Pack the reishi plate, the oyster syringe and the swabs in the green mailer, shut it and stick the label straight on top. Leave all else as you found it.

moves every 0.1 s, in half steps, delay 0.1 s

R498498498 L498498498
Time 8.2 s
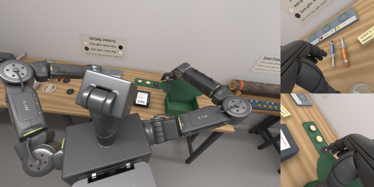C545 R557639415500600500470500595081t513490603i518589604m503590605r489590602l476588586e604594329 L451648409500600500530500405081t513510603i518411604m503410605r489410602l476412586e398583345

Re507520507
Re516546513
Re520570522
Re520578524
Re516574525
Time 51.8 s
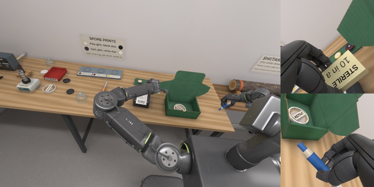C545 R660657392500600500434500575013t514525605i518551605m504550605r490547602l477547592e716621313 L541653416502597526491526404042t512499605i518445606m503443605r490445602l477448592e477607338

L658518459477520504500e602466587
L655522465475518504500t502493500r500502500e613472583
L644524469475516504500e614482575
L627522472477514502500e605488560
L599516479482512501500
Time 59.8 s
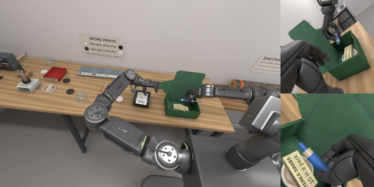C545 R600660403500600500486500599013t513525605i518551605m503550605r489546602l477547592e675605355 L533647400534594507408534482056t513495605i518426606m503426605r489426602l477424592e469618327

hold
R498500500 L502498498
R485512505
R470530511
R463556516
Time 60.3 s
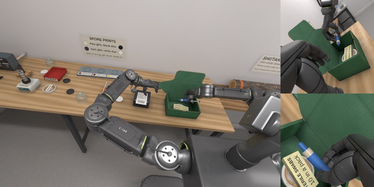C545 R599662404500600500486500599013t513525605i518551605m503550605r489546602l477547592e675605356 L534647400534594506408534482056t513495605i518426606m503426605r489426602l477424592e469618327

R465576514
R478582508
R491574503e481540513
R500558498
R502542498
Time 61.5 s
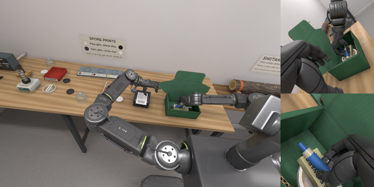C545 R593682407500600500486500599013t513525605i518551605m503550605r489546602l477547592e667617361 L534647400534594506408534482056t513495605i518426606m503426605r489426602l477424592e469618327

Rt500499500i500501500m500501500r500501500l500501500
Rt500499500i500502500m500502500r500502500l500502500
Rt499498500i500503500m500503500r500503500l500503500
Rt499498500i500503500m500503500r500503500l500504500
Rt499494500i500507500m500509500r500509500l500510500
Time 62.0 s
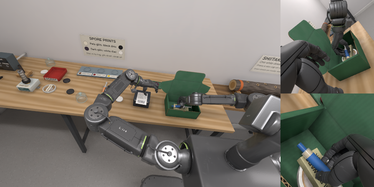C545 R593682407500600500486500599017t514523605i518553605m503551605r489548602l477549592e667617361 L534647400534594506408534482056t513495605i518426606m503426605r489426602l477424592e469618327

Rt500495500r500509500
Rt500497500r500510500l500509500
Rl499506500
hold
hold
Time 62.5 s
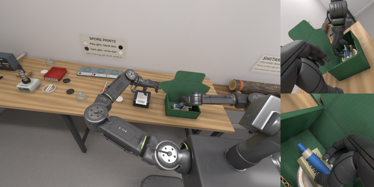C545 R593682407500600500486500599030t513518605i518560605m503560605r489560602l477561592e667617361 L534647400534594506408534482056t513495605i518426606m503426605r489426602l477424592e469618327

hold
hold
R502480498 L521498484496488499500t500495500i499504500m500506501r500506500l500505500
R502458498 L544496469488472498500t500489500i499510500m500511501r500512500l500511500
R503426496 L575496446480450496500t500488500i500511500m500512500r500512500l500511500
R503404496e508450489 L598496432472434495500t500496500i500509500m500505500r500505500l500503500
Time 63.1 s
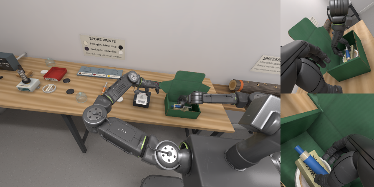C545 R593678407500600500486500599030t513518605i518560605m503560605r489561602l477563592e667616361 L538647398533594506410534471042t513488605i517432606m503434606r489434602l477433592e468618326

R509390497503502505500e517442483 L607500434473426493500t500497500m500503500r500503500l500503500
R514386499504502509500e522444480 L610506445473428491500t499500500m500501500e508470510
R520384500508504514500 L608518463473430491500t500494499i500503499m500503499e524460545
R524380500509504516500 L607534483471430491500t500500499i500501500m500501500e541466578
R528374501513506521500 L608548499471428491500t500499500e567478612
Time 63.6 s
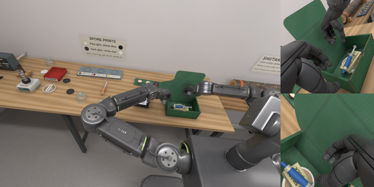C545 R595656407496600503487497599030t513518605i518560605m503560605r489561602l477563592e672604357 L558648386534594504436526428032t513483604i517440605m503439605r489438602l477437592e468613324

R533364500514506523500 L611560516473426491500i500499500
R535354500514506525500 L608564523475428491500
R536348500516506525500 L591556525481438493500t500499500
R538350503516506525500e536466460 L566540518487454494500
R542360518517508528500e533474465 L537522509492474497500
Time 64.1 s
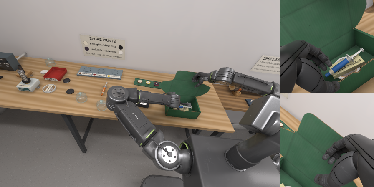C545 R602623408478596515494484598030t513518605i518560605m503560605r489561602l477563592e682596349 L582662389537593503485509402030t513482604i517440605m503439606r489439602l477437592e486611350

R542384538519508532500e529492475
R541442564519508530500e524520492 L502502500
R536498580516506525500e517538505 L500500500500498500500
R529528574511506518500
R521530555508504512500
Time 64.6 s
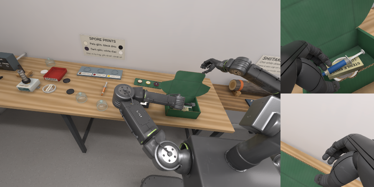C545 R610607420460587528504471596030t513518605i518560605m503560605r489561602l477563592e688595344 L585664390538592504493507400030t513482604i517440605m503439606r489439602l477437592e493613355

R509518528
R504508509
hold
hold
hold
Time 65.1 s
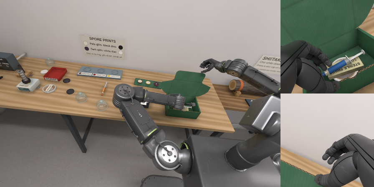C545 R612610425457585531506469595030t513518605i518560605m503560605r489561602l477563592e689599345 L585664390538592504494507400030t513482604i517440605m503439606r489439602l477437592e493612355

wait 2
R497498495 L498500498
L496500497
R496498497
hold
L500498498
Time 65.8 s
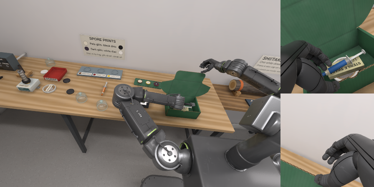C545 R612610425457585531506469595030t513518605i518560605m503560605r489561602l477563592e688599345 L585664390538592504494507400030t513482604i517440605m503439606r489439602l477437592e493613355

hold
Rt500503500i500499500r500499500l500499500 Lm500501500
R501508496t500507500i500495500m500495500r500495500l500495500 L500508498t500495500i500505500m500506500r500504500l500505500
R499522496t500507499 L498522498
R499538496500502502500t500506499i500494500m500495500r500495500l500495500 L498536498500502500500i500505500m500506500r500504500l500505500
R498548498t500505500i500494500m500495500r500495500l500495500 L496544497t500496500i500505500m500506500r500504500l500505500e503522505
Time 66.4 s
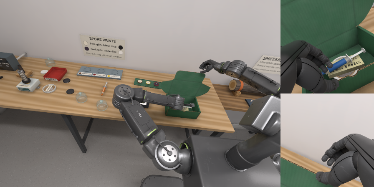C545 R611613425457585531506469595020t513524605i518556605m503556605r489557602l477558592e689600345 L585666390538593504494507400021t513478604i517444605m503444606r489442602l477442592e493614355

R500548498i500494500m500495500r500495500l500495500 L496546497t500496500i500505500m500506500r500504500l500505500
R500542498t499503500i500494500m500495500r500495500l500495500 L496542497i500505500m500506500r500504500l500506500
R499530496t499505500i500494500m500495500r500495500l500495500 L498530498t500496500i500505500m500506500r500504500l500506500
Rt500505500i500494500m500495500r500495500l500495500 Lt500496500i500505500m500506499r500504500l500506500
Rt500505500i500494500m500495500r500494500l500495500 Lt500496500i500505500m500506499r500504500l500506500
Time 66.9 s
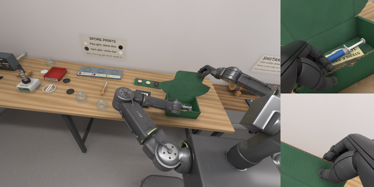C545 R611622425457585531507469595006t512530605i518547606m503549605r489550602l477551592e690604346 L584675390538593504493507401008t513473604i517451605m503453606r489448602l476450592e493619356

Rt500505500m500495500r500494500l500495500 Lt500496500i500506500r500504500l501505500
Rt500501499i499497499m500497500r500494500l500495500 Lt500496500i500505500m500500499r500504500
Rt501506498i499494498m500500499r500494500l500494500 Lt500496500m500499500r500504500
Rt501511496i499493497m500500499 Lt500498499m500502499r500507500l500504500
Rt501514495i499492497m500499499r501497499 Lt500494498i500505498m500504499r500508500l500504500
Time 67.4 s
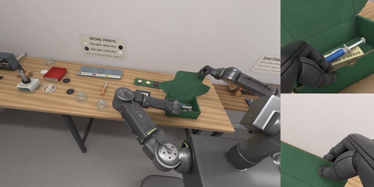C545 R611622425457585531507469595000t513531605i518544606m503544605r489542603l476543592e690605346 L584675390538592504493507401001t513469605i518456606m503455605r489454602l477456592e493619356

Rr501497498 Lt501489496i499507497
Rl501498499 Lt501487495i499507497r501502499
Lm500503499r501503499
Ll501502499
Lt501488496r500502499
Lm501503499r500503499
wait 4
R502498498
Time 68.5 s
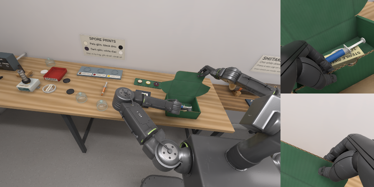C545 R611622425457585531507469595000t513532605i517544606m503544604r489541603l476542592e690605346 L584675390538593504492507401000t513469604i517458605m504458605r489459603l477459592e493619356

hold
Li500505498r501504498
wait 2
R501500492514502499500
R501502486531502497500
R500504480545500496500
R500508476556500496500t499513495i500493497
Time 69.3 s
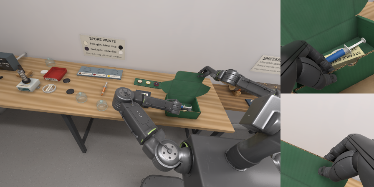C545 R611622424458582540507459591000t513532605i517544606m503544604r489541602l476542592e692606345 L584675390538592504492507401000t513469604i518458605m504458605r489459603l477459592e493619356

R499512473560500496500e524558490
R499516473562500497500e518564493
R498522475562500497500
R498530477563500497500
R498542479563500497500
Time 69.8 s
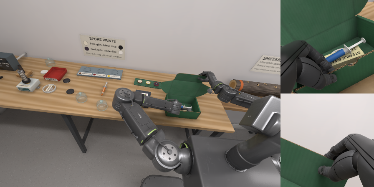C545 R611623420460558571505424565000t514533604i518548606m503544605r489541602l477542592e697618343 L584675390538592504492507401000t513469604i518458605m504458605r489459603l477459592e493619356

R499556484562500497500t497510496m500499499r501498499e501598494
R498568487553500497500i499489496l501498499e493592495
R498576489545500498500e487584496
R498580498537500498500i500492498m501497499e484574497 Lt500487496i500504499r501504498l502501499
R500576500529500499500e482562499
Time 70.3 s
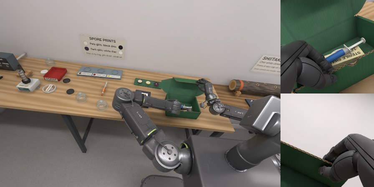C545 R611632417461529588502405532000t513533604i517544605m503545604r489543603l477543592e697637342 L584675390538592504492507401000t513469604i518458605m504458605r489459603l477459592e493619356

R498552479t498512496i500496499m500498499r501494497l500498499e493540493
R497526451i499498499m500499499r501494497e507522485 Ll501500500
R495512428e516510480
R494510420t502514496m500496498r501493497l501497499 L500500500500500500500
R494516420 L500500500t500487495r502505498l499500500
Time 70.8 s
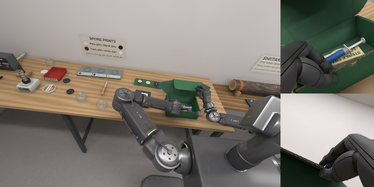C545 R611641411462516591501402518002t510530605i518543606m504547605r488548604l476545593e696644340 L584675390538592504492507401000t513469605i518458605m504458605r489459603l478458592e493619356

R494522420498498502500
R494530422e510538469
R494530430496498501500t503513496e507550463
R495508462485500503500e505536474
R498480498477500504500t504513496r502491496l500497499e503506492
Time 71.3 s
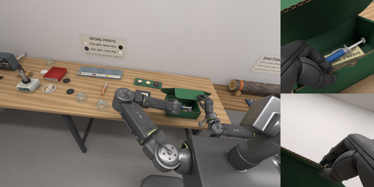C545 R609645392462516591501402518002t510531605i517544606m503547605r488548604l476545592e699651334 L585675390538592504492507401000t513469605i518458605m504458605r490459603l477458592e493619356

R500462522473498503500
R499458528475498504500
R498470520
R498484510489500502500r501494497
hold
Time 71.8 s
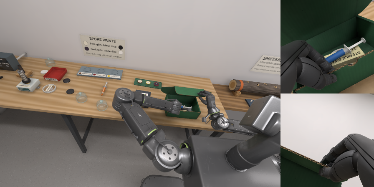C545 R610638396461529587502406533000t511532605i517543606m503545604r489545603l476544592e700648334 L585675390538593504492507401000t513469605i518458605m504458605r490459603l477458592e493619356

Rt504512496
R498500498500500500500
Rt503509497i500498499m500498499r501496498 Lt501490497i499503499m500502499r500504498
Rt501503499i500499500m500499500r500499499l500499500 L500498498t500497499i500501500m500501500r500501499
R501500496t500499500i500501500m500501500r500501500l500501500 Lt500501500i500499500m500499500r500499500l500499500
R503498496t500499500i500501500r500501500l500502500 L500494498t500501500m500498500r501499500l500498500
